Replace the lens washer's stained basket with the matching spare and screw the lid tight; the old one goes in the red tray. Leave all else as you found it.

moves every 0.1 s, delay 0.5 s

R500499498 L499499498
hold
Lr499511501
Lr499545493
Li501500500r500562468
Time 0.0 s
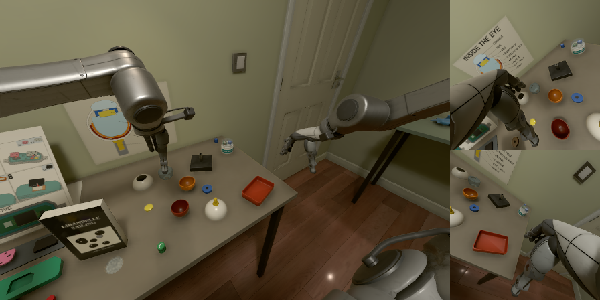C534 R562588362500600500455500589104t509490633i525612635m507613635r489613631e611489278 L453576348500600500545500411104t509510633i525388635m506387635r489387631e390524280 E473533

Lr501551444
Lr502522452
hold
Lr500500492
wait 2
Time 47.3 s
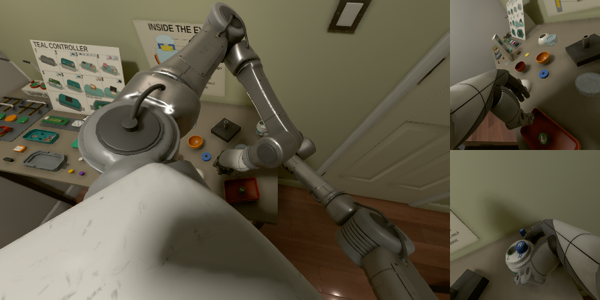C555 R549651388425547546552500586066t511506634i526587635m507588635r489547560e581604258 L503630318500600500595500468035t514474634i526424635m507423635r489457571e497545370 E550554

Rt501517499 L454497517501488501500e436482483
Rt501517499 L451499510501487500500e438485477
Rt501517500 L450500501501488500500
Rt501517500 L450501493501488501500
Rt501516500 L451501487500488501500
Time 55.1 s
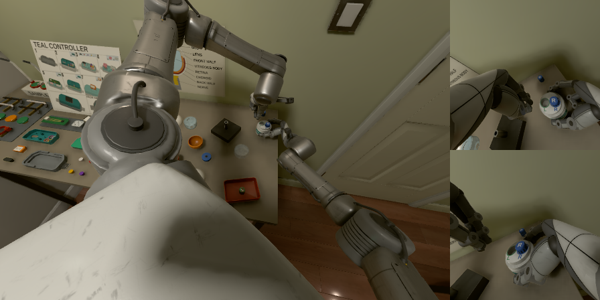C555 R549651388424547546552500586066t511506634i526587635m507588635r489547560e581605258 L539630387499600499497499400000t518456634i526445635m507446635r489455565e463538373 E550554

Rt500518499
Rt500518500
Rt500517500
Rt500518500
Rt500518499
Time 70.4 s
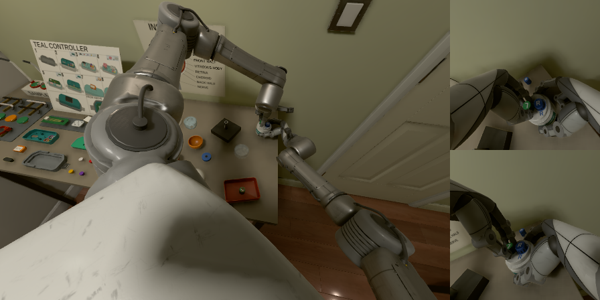C555 R550651388425547546552500586066t511506634i525587635m507588635r489547560e581605258 L545641389500600500487500401017t516468635i526435636m507435635r489454560e467545374 E550554

Rt500518499 L500499499t499506500i499491500r500503507
Rt500518499 L499493499t499504499i500495499r500501506
Rt500518499i499492499 L498486497500499500500t499504500i500499500m500499500r500500504
Rt500518499 L492485487500494500500t499504500i501499500m500495500
Rt500518499 L484489477501488500500t499505500i500496500m500492500
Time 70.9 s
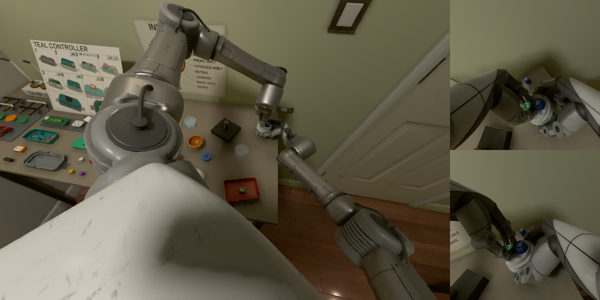C555 R550651388425547546552500586066t511506634i525587635m507588635r489547560e581605258 L545641389500600500487500401025t515471634i526430636m507429635r489454561e467545374 E550554

Rt500518499 L480494472501485500500t499507500i500493500m500490500r500500501e503498500
Rt500518499 L478498470500483500500t499509500i500490500m500490500
Rt500518499 L478499468500482501500t498510500i500489500m500490500
Rt500518499 L478500468499482501500t498511500i500489500m500489500
Rt500518499 L477500468499483501500t499509500i500491500m500490500
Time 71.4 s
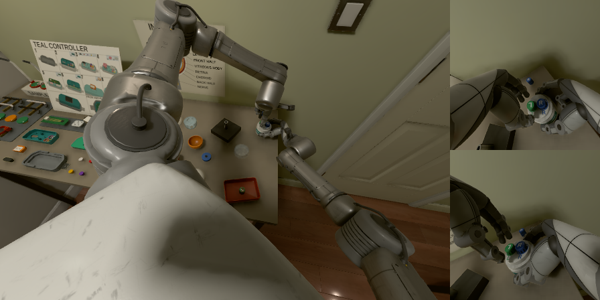C555 R550651388425547546552500585066t511506634i526586635m507588635r489547560e581605258 L543637387500600500491500400040t514479634i525422635m507424635r489457570e466543374 E550554

Rt500518500 L477500468500483501500
Rt500518500 L479501470500483501500t500502500
Rt500518499 L481504472500482501500
Rt500518499 L485511477500482500500
Rt500518499 L489517484499484500500
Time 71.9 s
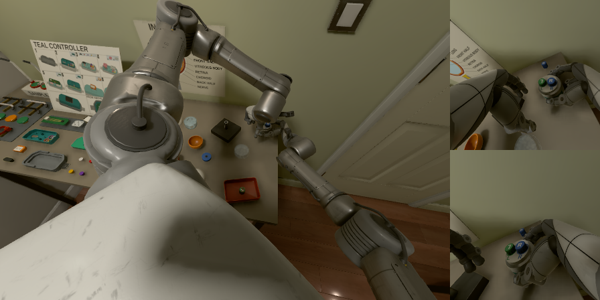C555 R550651388425547546552500585066t511506634i526587635m507588635r489547560e581605258 L532636371501600500522500402069t512492634i525407635m507407636r489457571e467544374 E550554

Rt500518499 L494518491499487501500
Rt500518499 L497515496500491501500
Rt500518499 L499509498
Rt500518500 L500503498500499500500
Rt500518500
